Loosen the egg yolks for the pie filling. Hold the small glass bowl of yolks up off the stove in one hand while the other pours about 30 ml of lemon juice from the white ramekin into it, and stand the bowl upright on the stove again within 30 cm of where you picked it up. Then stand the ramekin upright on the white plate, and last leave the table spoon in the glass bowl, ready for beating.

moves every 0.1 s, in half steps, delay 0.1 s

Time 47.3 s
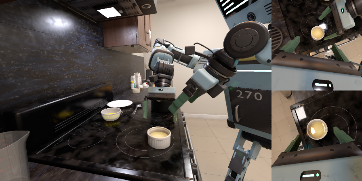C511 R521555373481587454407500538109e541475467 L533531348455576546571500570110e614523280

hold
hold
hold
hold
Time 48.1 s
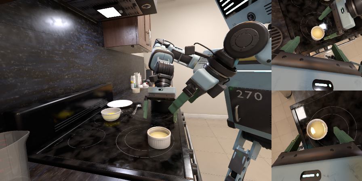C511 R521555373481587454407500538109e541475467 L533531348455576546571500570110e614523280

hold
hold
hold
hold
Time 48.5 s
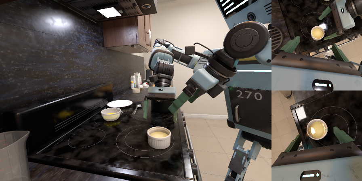C511 R521555373481587454407500538109e541475467 L533531348455576546571500570110e614523280

hold
hold
hold
hold
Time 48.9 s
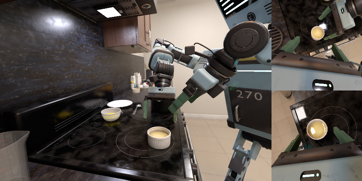C511 R521555373481587454407500538109e541475467 L533531348455576546571500570110e614523280

hold
hold
hold
hold
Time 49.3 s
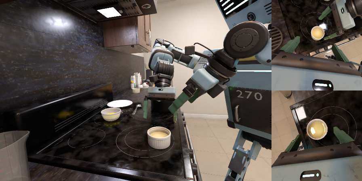C511 R521555373481587454407500538109e541475467 L533531348455576546571500570110e614523280

hold
hold
hold
hold
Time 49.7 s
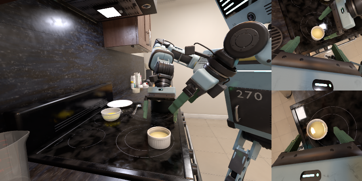C511 R521555373481587454407500538109e541475467 L533531348455576546571500570110e614523280

hold
hold
hold
hold
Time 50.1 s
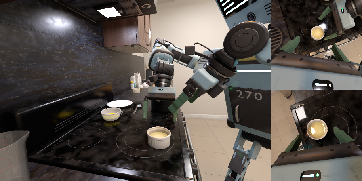C511 R521555373481587454407500538109e541475467 L533531348455576546571500570110e614523280

hold
hold
hold
hold
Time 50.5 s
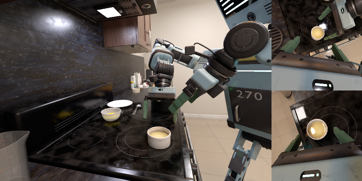C511 R521555373481587454407500538109e541475467 L533531348455576546571500570110e614523280

hold
hold
hold
hold
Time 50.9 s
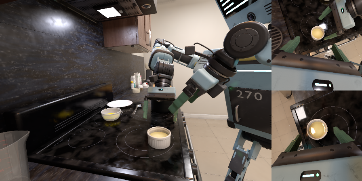C511 R521555373481587454407500538109e541475467 L533531348455576546571500570110e614523280

hold
hold
hold
hold
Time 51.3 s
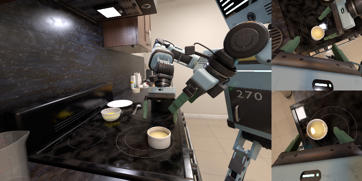C511 R521555373481587454407500538109e541475467 L533531348455576546571500570110e614523280

hold
hold
hold
hold
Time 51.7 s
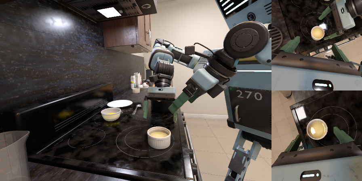C511 R521555373481587454407500538109e541475467 L533531348455576546571500570110e614523280

hold
hold
hold
hold
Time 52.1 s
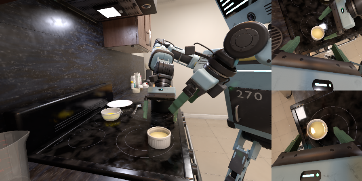C511 R521555373481587454407500538109e541475467 L533531348455576546571500570110e614523280

hold
hold
hold
hold
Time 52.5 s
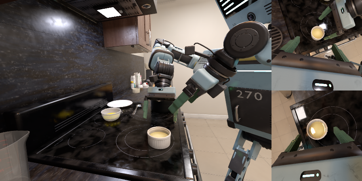C511 R521555373481587454407500538109e541475467 L533531348455576546571500570110e614523280

hold
hold
hold
hold
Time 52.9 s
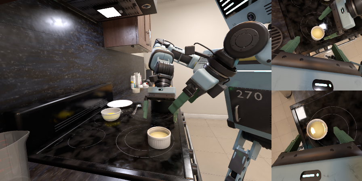C511 R521555373481587454407500538109e541475467 L533531348455576546571500570110e614523280

hold
hold
hold
hold
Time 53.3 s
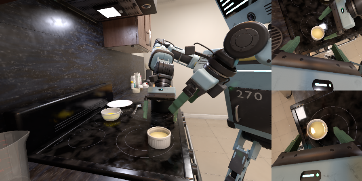C511 R521555373481587454407500538109e541475467 L533531348455576546571500570110e614523280

hold
hold
hold
hold
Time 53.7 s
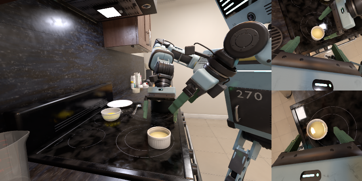C511 R521555373481587454407500538109e541475467 L533531348455576546571500570110e614523280

hold
hold
hold
hold
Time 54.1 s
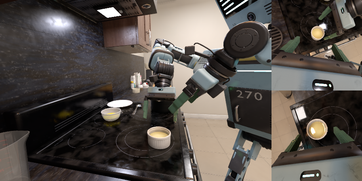C511 R521555373481587454407500538109e541475467 L533531348455576546571500570110e614523280

hold
hold
hold
hold
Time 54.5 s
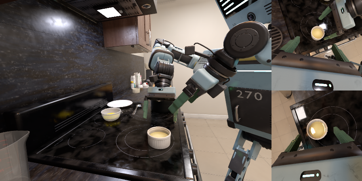C511 R521555373481587454407500538109e541475467 L533531348455576546571500570110e614523280

hold
hold
hold
hold
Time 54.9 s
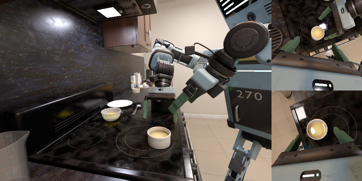C511 R521555373481587454407500538109e541475467 L533531348455576546571500570110e614523280

hold
hold
hold
hold
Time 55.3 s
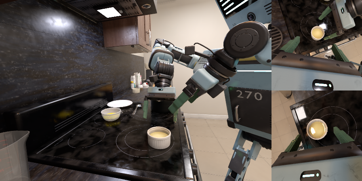C511 R521555373481587454407500538109e541475467 L533531348455576546571500570110e614523280

hold
hold
hold
hold
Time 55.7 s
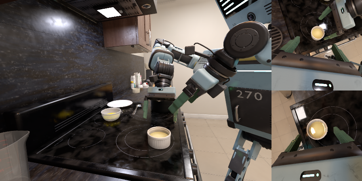C511 R521555373481587454407500538109e541475467 L533531348455576546571500570110e614523280

hold
hold
hold
hold
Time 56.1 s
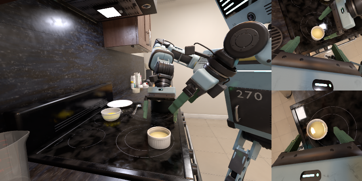C511 R521555373481587454407500538109e541475467 L533531348455576546571500570110e614523280

hold
hold
hold
hold
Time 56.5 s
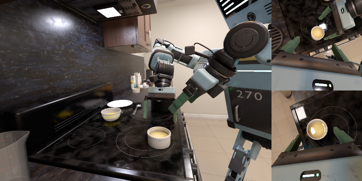C511 R521555373481587454407500538109e541475467 L533531348455576546571500570110e614523280

hold
hold
hold
hold
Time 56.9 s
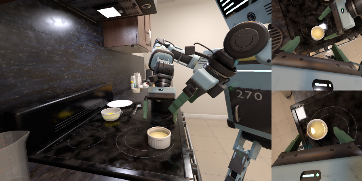C511 R521555373481587454407500538109e541475467 L533531348455576546571500570110e614523280

hold
hold
hold
hold
